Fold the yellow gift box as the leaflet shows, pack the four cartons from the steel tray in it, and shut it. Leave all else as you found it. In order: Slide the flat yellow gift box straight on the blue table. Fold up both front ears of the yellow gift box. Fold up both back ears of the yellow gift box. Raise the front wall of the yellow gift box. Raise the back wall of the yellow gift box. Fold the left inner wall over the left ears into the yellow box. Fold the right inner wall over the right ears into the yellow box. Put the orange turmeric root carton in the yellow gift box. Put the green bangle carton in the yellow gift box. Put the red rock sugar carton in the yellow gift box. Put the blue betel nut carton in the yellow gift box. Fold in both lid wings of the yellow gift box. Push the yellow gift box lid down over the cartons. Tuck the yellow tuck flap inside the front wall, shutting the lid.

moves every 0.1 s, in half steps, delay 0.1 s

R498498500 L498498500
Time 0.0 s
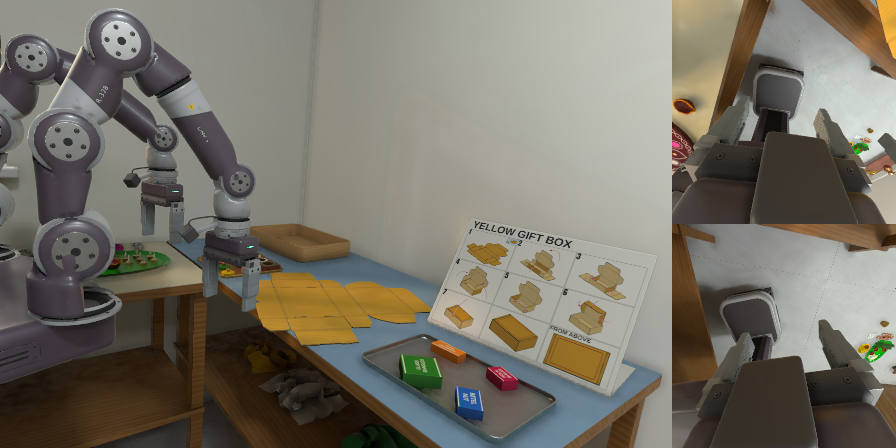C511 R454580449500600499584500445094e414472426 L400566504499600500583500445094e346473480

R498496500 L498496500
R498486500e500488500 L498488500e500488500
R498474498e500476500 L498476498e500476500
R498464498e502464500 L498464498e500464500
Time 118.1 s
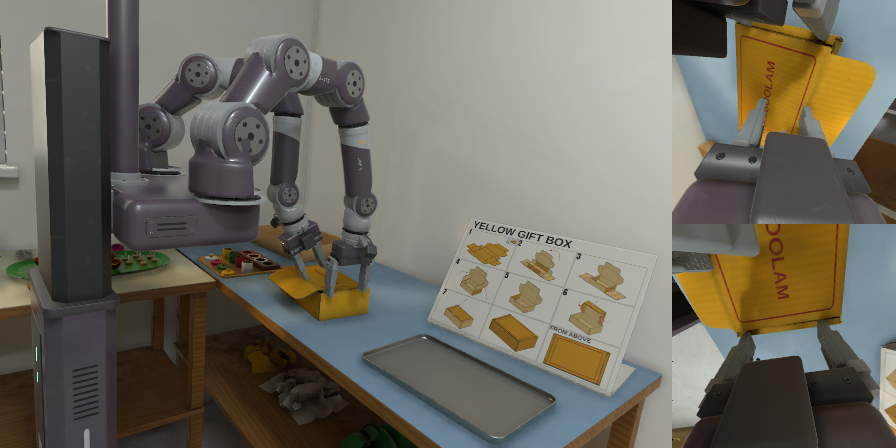C511 R513592511494599509584500555090e498471485 L490586528538589525425546453049e461467513

L472526483
L477534488
L484536491
L491532496
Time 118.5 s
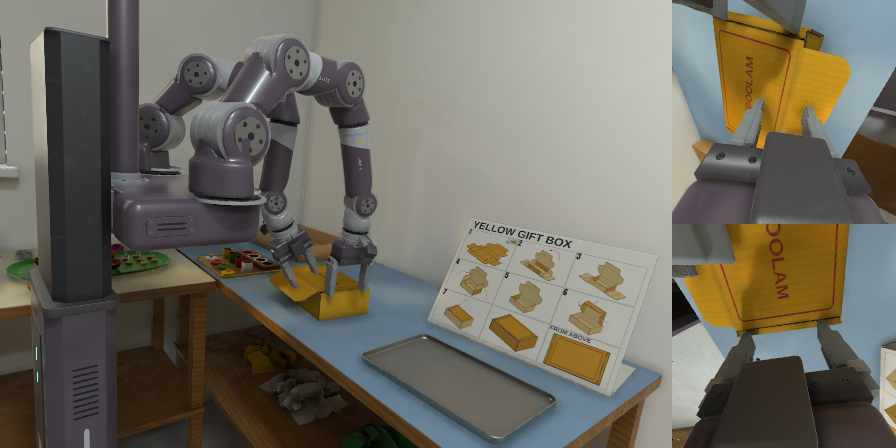C511 R513592511494599509584500555090e498471485 L485592525539589525425546453055e462472510

L496526499
L498518500
hold
L498516502
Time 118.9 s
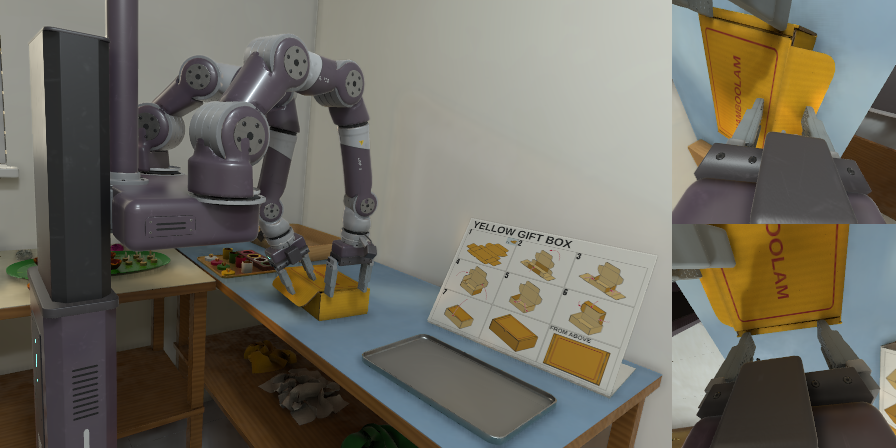C511 R513592511494599509584500555090e498471485 L485594524540588526425547453056e463474509

hold
L498512502499502504516
L500492502499504504500
L503472504499504504533
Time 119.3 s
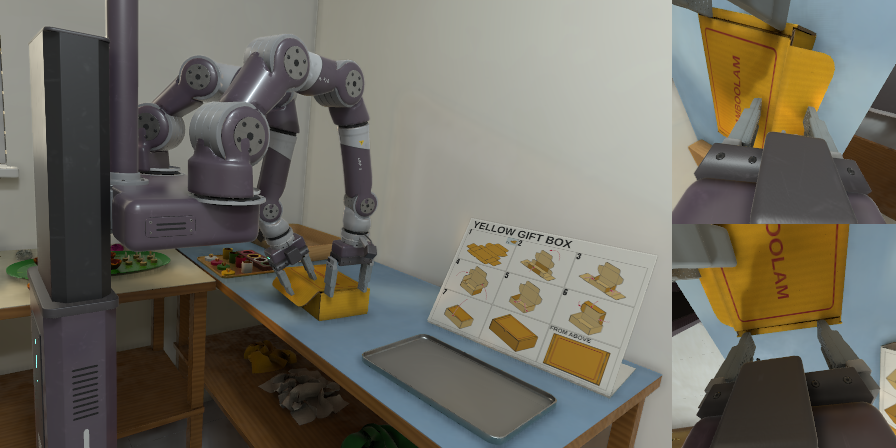C511 R513592511494599509584500555090e498471485 L484594524539589525424546454072e463474510

L505460503501504496500
L500474500506502491500
L500498500509500486500
L503520504509500486500
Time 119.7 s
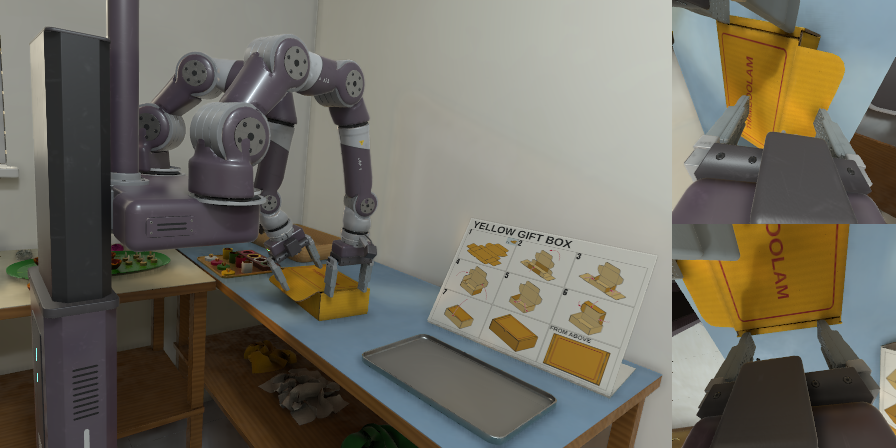C511 R513592511494599509584500555090e498471485 L485589524544585527426552457094e461471508

L507534507508500486500
L510538508508500488500
L512532508506500491500
L512526508
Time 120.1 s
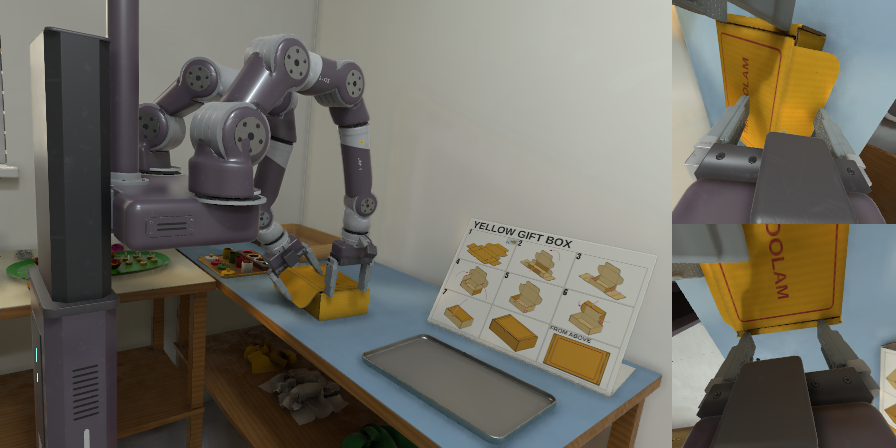C511 R513592511494599509584500555090e498471485 L486594525551580531431560459093e463480507

L512524510
hold
hold
hold
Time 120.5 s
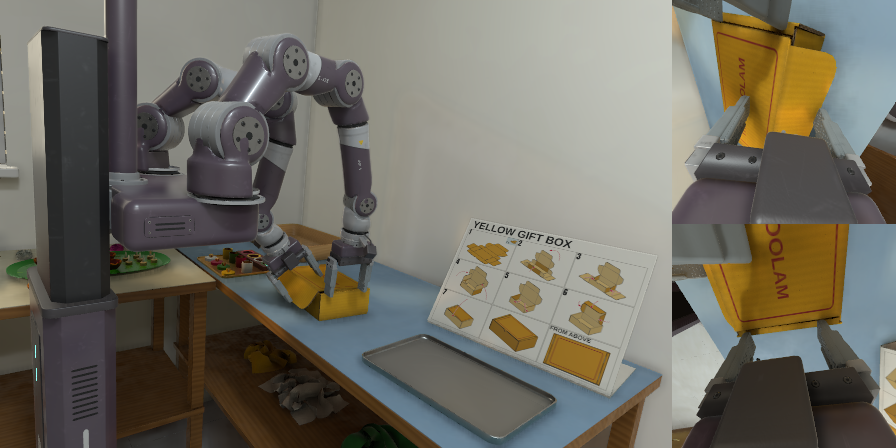C511 R513592511494599509584500555090e498472485 L486596525550581531430559459093e464480507

hold
hold
hold
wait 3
L507516505
